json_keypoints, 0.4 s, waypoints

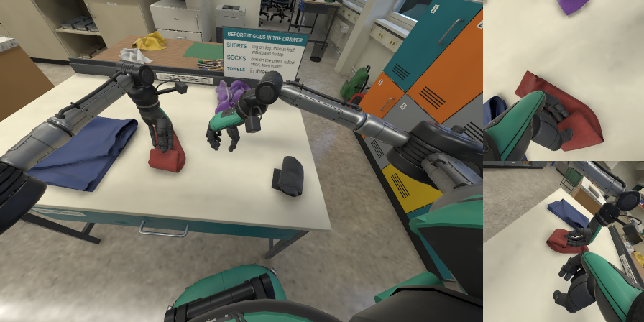R 498 -91 860, -1 0 -100, 47 88 -1, 28, tips 15 25 124, 21 68 126, 4 68 126, -13 69 122, -27 70 109. L 577 87 818, -63 13 -76, -75 15 64, 22, tips 15 -28 124, 21 -65 125, 4 -65 125, -12 -64 122, -28 -66 109. Base. Head -17 41. Camera 163 -25 1226, 58 -22 -79, -29 -96 6
{"right": {"points": [498.5, -90.6, 980.1, 486.4, -112.3, 860.3, 508.8, -69.9, 859.9], "thumb": [15.2, 25.1, 124.1], "index": [21.1, 68.0, 125.6], "middle": [3.9, 68.1, 125.6], "ring": [-12.5, 68.6, 121.7], "little": [-27.1, 70.2, 109.5]}, "left": {"points": [652.5, 71.3, 909.5, 561.0, 90.0, 831.3, 592.4, 83.5, 804.3], "thumb": [14.9, -28.3, 123.8], "index": [20.9, -65.5, 125.4], "middle": [4.1, -65.1, 124.9], "ring": [-12.3, -64.1, 121.7], "little": [-27.7, -66.3, 109.1]}, "base": [0.0, 0.0, 0.000], "head": [-0.300, 0.720]}

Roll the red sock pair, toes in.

{"right": {"points": [498.5, -90.5, 980.1, 486.4, -112.1, 860.3, 508.7, -70.0, 860.0], "thumb": [15.4, 25.7, 124.9], "index": [21.1, 67.8, 125.7], "ring": [-12.5, 68.4, 121.6], "little": [-27.0, 70.2, 109.4]}, "left": {"points": [656.9, 70.4, 912.4, 562.8, 90.0, 835.3, 606.0, 81.3, 800.7], "thumb": [15.1, -19.2, 124.1], "index": [20.9, -73.7, 125.5], "middle": [4.1, -73.9, 124.9], "ring": [-12.6, -74.6, 121.6], "little": [-27.7, -76.9, 109.1]}}
